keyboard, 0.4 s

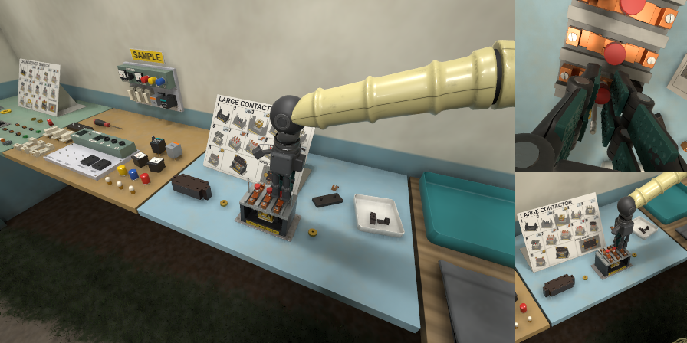R 71 443 491, 0 100 0, 43 0 90, 13. Base. Camera 579, 0 60 80, 100 0 0

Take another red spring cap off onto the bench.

> r6 x5
